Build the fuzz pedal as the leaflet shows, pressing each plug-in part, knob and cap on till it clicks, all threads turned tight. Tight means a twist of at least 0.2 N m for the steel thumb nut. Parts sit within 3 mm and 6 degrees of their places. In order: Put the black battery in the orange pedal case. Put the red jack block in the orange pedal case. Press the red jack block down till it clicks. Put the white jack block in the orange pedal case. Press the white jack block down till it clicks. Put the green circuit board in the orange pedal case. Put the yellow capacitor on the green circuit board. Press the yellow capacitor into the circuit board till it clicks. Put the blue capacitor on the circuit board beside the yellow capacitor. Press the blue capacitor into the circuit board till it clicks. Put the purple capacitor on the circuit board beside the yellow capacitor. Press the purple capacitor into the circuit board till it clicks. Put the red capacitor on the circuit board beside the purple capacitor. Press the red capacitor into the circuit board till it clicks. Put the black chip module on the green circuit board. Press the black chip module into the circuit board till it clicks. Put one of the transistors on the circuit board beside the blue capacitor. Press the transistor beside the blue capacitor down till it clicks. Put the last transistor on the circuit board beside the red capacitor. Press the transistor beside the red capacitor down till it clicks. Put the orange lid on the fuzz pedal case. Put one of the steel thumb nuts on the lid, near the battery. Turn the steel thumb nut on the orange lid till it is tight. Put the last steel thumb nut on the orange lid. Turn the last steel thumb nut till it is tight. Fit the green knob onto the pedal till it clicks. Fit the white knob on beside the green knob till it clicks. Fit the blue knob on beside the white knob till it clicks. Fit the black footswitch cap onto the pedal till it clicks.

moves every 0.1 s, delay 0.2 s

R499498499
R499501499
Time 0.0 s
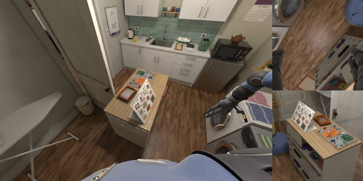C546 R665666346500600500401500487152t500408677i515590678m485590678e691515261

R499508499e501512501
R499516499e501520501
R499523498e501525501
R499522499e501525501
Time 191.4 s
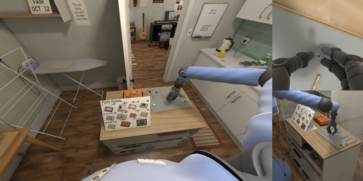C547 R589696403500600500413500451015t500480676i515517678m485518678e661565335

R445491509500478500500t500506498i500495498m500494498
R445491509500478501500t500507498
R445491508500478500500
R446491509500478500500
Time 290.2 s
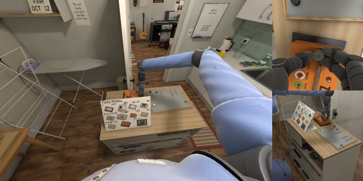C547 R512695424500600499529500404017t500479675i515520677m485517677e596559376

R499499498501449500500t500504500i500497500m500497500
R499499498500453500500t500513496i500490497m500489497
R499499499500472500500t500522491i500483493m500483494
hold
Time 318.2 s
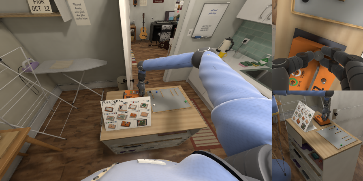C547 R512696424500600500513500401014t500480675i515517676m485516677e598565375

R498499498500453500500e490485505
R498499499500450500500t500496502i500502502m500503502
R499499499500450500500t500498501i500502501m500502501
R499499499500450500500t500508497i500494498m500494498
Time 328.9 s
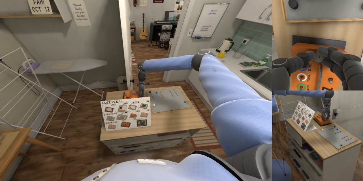C547 R513697424500600500515500401012t500481675i515508674m485521677e599566375

R494500497500461500500t500498501i500507504m500502501e491488504
R495499497500461500500t500507498i500499501m500495499
R496500497500464500500t500517494i500490497m500488496
R497500498500477500500t500523490i500482492m500483493
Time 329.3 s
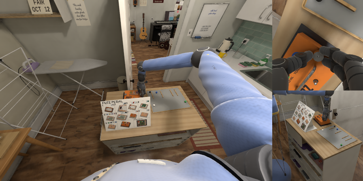C547 R512697424500600500560500420018t500478676i515514677m485522677e597562376

Ri500480492m500486495
Ri500479491m500486495
Rt500520491
hold
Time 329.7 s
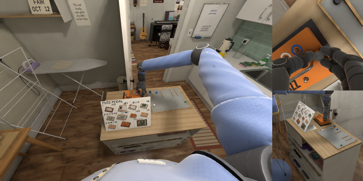C547 R512697424500600500579500438012t500481675i515515677m485517676e596558377

hold
R498499498500509500500
R498499498500520500500
R498499498500524501500
R498499498500525501500
R498499497500526500500
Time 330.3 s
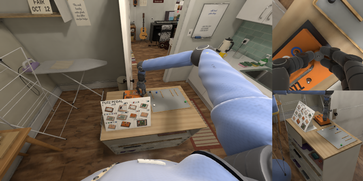C547 R512697424500600500566500425012t500481675i515514677m485517676e597561376

R498499497500525500500
R497499497500519500500i500483493
R496499497500512500500e496504501
R495499497500509500500i500487494m500483494
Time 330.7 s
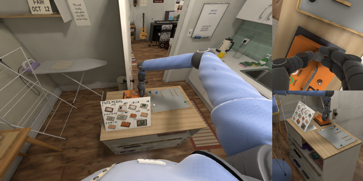C547 R513697424500600500539500408012t500481675i515511676m485519677e598564375

R495499497500509500500
R495499498500509500500
R495499498500510500500
R495499498500516500500i500490495m500482493
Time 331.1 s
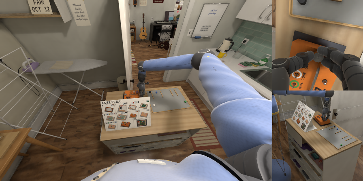C547 R513697424500600500522500402010t500481675i515508676m485520677e599565375

R495499498500520500500
R494499498501514500500
R494499498501506500500t500519492i500493496m500480493
hold
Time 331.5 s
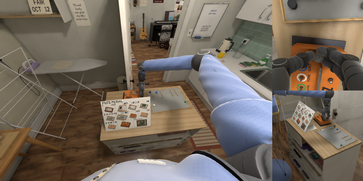C547 R513697424500600500500500400009t500481675i515506675m485521677e599568374

hold
R499498499500500500500
hold
hold
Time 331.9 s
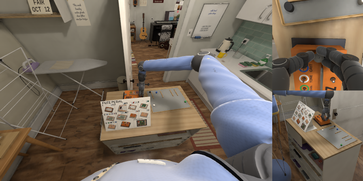C547 R513697424500600500498500400009t500482675i515506675m485521677e600568374

R499499498t500520492i500498500m500478492
hold
R500498499
Rt500520491i500500501m500477491
hold
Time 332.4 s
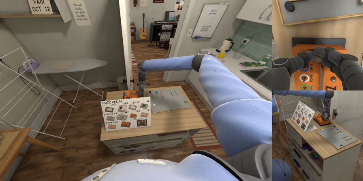C547 R514697424500600500498500400006t500483675i515502673m485521678e600568374

R500499498
Rt500516493m500481493
R498499497t500506498m500493498
R496500496t500499500i500501500m500501500
R495500497t500498500i500503500m500502500
Rt500498499i500505501m500504500
Rt500497499i500507501m500505500
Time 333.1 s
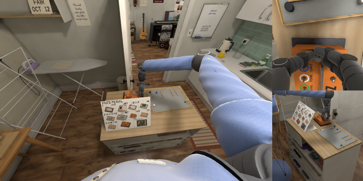C547 R513697424500600500497500400009t500480676i515501672m485522678e600568374

Ri500507502
Ri500508503m500504501
Rt500500501i500509504m500504501
R496499497t500501500i500510504
R496497497t500501500i500511504
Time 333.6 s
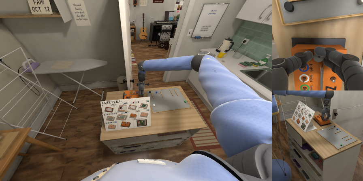C547 R513697424500600500497500400014t500477675i515502671m485525678e599568374

R496488497i500512505
R498478497500501500500t500500501i500522508m500497500
R510476497i500515506m500495500
R528481495500501500500i500508503m500494500
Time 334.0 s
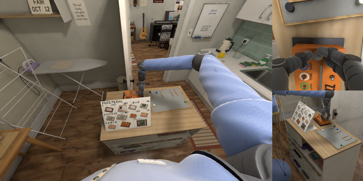C547 R513693423500600500497500400020t500478676i515514676m485528678e601566374

R543492493500501500500i500499500m500499500
R551500493500502500500i500499500m500497500
R553504493500502500500e540500481
R553505492500502500500e539498480
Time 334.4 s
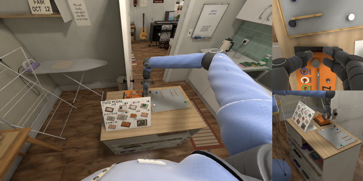C547 R530689422500600500495500400022t500478677i515521678m485523678e616563369

R553505492500502500500e539500478
R553505492500502500500e538500477
R554504492
R554504492500502500500
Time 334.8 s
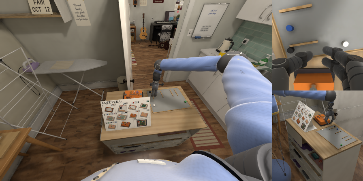C547 R553691419500600501492501400021t500478677i515521679m485521678e633562359

R553504492
R553505492500502500500
R554505492500502499500e528500475
R554505492500502499500e525498477
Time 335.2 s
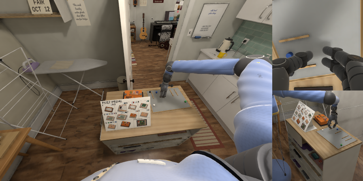C547 R577694416499600501489501401021t500478677i515521679m485521678e648562348

R553504492500502500500e524499477
R553505491500502500500e524502475
R554504492e523502474
R554504492500502500500e521501475
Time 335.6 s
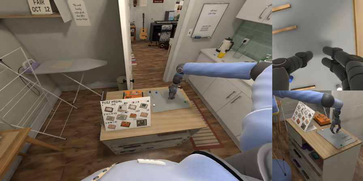C547 R600697414500600500486500401021t500478677i515521679m485521678e660561337

R553505492500502500500e518500478
R553504492501502499500
R551504492501502499500
R547504493
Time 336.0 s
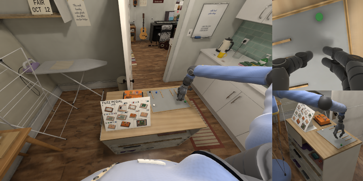C547 R621699412500600500484500401021t500478677i515521679m485521678e667561329

R535502495500501500500
R524500496
R512499497500501499500
hold
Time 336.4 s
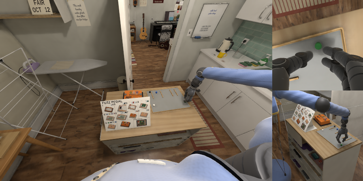C547 R640701409500600500482500402021t500478677i515521679m485521678e673561319

R499498499
hold
hold
hold
hold
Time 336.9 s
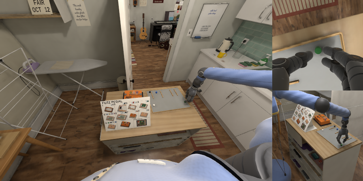C547 R641702409500600500482500402021t500478677i515521679m485521678e673561319

R499498500
hold
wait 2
R499508499
R499517499
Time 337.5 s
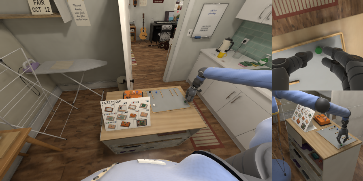C547 R641702409500600500482500402021t500478677i515521679m485521678e673561319

R499520498e493508509
R499516499
R499508499
hold
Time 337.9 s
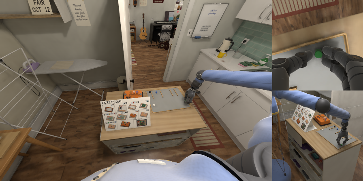C547 R641710409500600500482500402021t500478677i515521679m485521678e671564322

hold
Rt500504500i500495500m500496500
Rt500505500i500494500m500495500
Rt500505500m500495500
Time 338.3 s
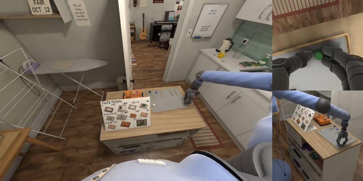C547 R641710409500600500482500402019t500478677i515520678m485520678e671564322

Rt500502499i500497499m500498499
Rt500509496i500493497m500493497
Rt500515493i500488495m500488495
Rt500515494
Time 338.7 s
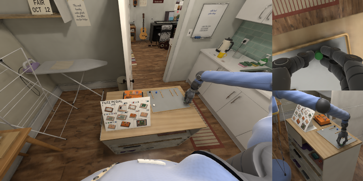C547 R641711409500600500482500402010t500483676i515515678m485516678e671564322

Rt500515494i500488495m500489496
Ri500487495m500488496
hold
Rt500513495m500489496
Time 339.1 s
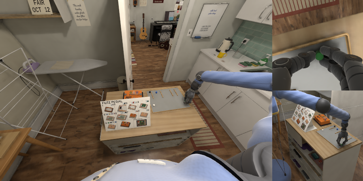C547 R641711409500600500482500402007t500485675i515515677m485515677e671564322

R498496499t500512495i500489496m500490496
R492484500500501500500
R483473502500502500500t500511495i500490496m500491496
R466476505500505500500m500491497
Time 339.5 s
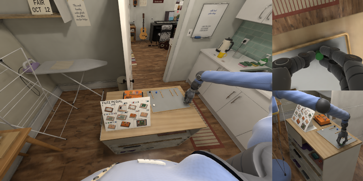C547 R640708409500600500481500402007t500484675i515514678m485515677e672563321

R452487507500507500500t500510496i500491497m500492497
R445492508500508500500e481503526
R446493508500509500500e480502526
R447492508500508500500
